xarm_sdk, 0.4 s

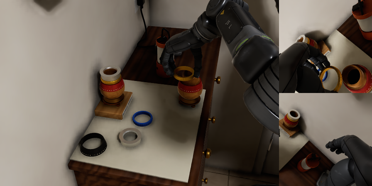R 404 -165 306, 0 0 -100, 100 0 0, 96, tips 15 -12 123, 21 106 124, 4 106 125, -13 107 122, -28 104 102. L 442 1 142, 2 0 -100, -93 37 -2, 53, tips 14 -1 124, 21 -69 125, 4 -70 126, -12 -63 122, -28 -65 110. Camera 466 739 622, 10 -79 -60, -99 -9 -5
right.set_servo_cartesian([404.1, -165.0, 306.2, -179.9, 0.0, 90.0])
right.set_gripper_position(850)
right.move_thumb(14.9, -12.0, 123.1)
right.move_index(21.1, 105.6, 124.2)
right.move_middle(3.9, 106.3, 125.3)
right.move_ring(-12.6, 106.7, 121.6)
right.move_little(-28.2, 104.3, 102.2)
left.set_servo_cartesian([442.4, 0.9, 142.4, -178.8, 0.3, -111.8])
left.set_gripper_position(468)
left.move_thumb(14.4, -1.4, 124.4)
left.move_index(21.3, -69.1, 125.4)
left.move_middle(3.6, -69.5, 125.7)
left.move_ring(-12.3, -62.5, 121.9)
left.move_little(-27.8, -64.9, 109.7)

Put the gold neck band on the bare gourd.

right.set_servo_cartesian([404.7, -165.3, 306.0, -179.9, 0.0, 90.0])
left.set_servo_cartesian([422.4, -35.3, 133.6, -178.8, -0.1, -114.9])
left.set_gripper_position(338)
left.move_thumb(14.2, -10.6, 125.0)
left.move_index(21.1, -64.2, 124.4)
left.move_middle(3.8, -65.3, 124.6)
left.move_little(-27.6, -65.7, 109.6)
